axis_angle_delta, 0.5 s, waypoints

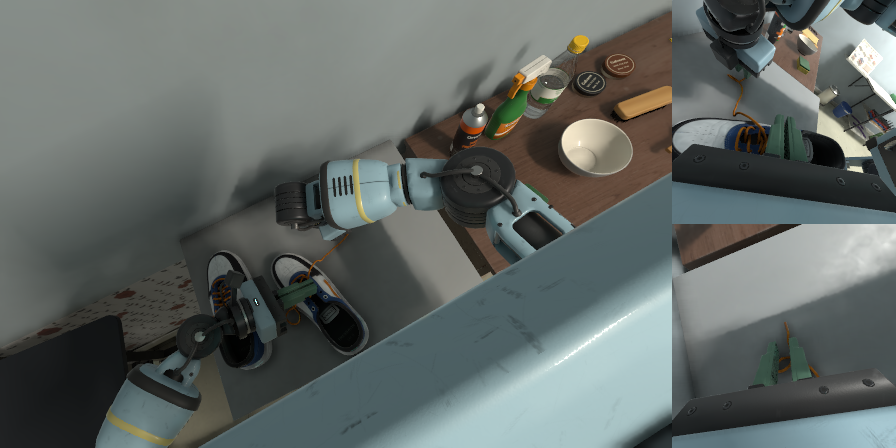R 546 -163 33, -14 -48 -86, -96 29 -1, 16. L 454 9 119, -13 -90 -42, -94 -2 34, 3. Base. Camera 307 -37 744, 33 -11 -94, -59 -80 -11

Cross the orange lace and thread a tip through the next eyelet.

right position: -0.7 0.1 -0.9; rotation: -0.95 0.21 0.21 5.7
left position: 0.0 0.0 0.0; gripper: 0.5
